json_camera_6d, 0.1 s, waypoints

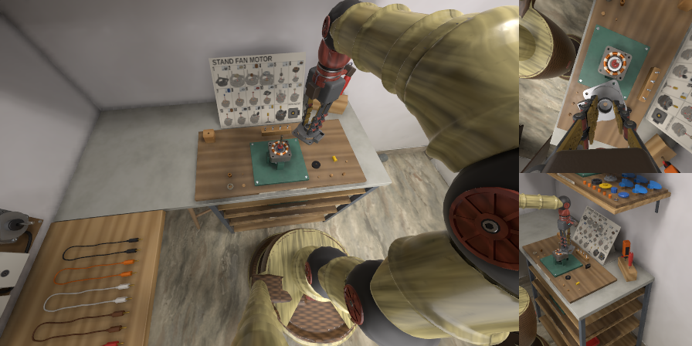R 174 -168 599, 0 48 88, -51 -76 41, 30. Camera 677, 0 -47 -88
{"arm": {"position": [0.174, -0.168, 0.599], "rotation": [-0.862, 0.445, -0.242, -0.507, -0.758, 0.410], "gripper": 0.030}}

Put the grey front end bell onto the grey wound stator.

{"arm": {"position": [0.136, -0.166, 0.572], "rotation": [-0.705, 0.619, -0.346, -0.709, -0.621, 0.334], "gripper": 0.021}}
